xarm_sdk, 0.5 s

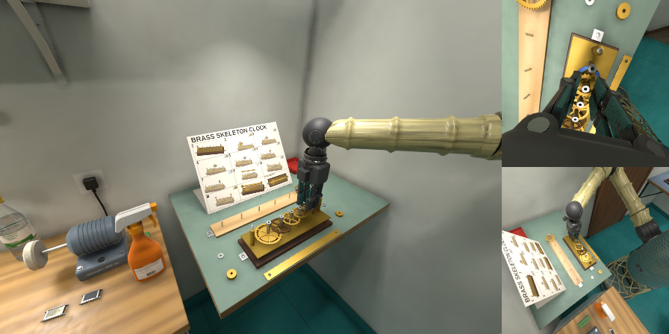R 593 -344 954, 0 0 -100, -96 -29 0, 26. Base. Camera 138 -25 1350, 86 -24 -46, -27 -96 0
arm.set_servo_cartesian([592.8, -344.4, 953.5, 180.0, -0.2, -73.0])
arm.set_gripper_position(196)
base.move(0.0, 0.0, 0.0)

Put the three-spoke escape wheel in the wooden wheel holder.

arm.set_servo_cartesian([592.6, -344.4, 950.4, 180.2, -0.3, -73.1])
arm.set_gripper_position(0)
base.move(0.1, 0.0, 0.0)
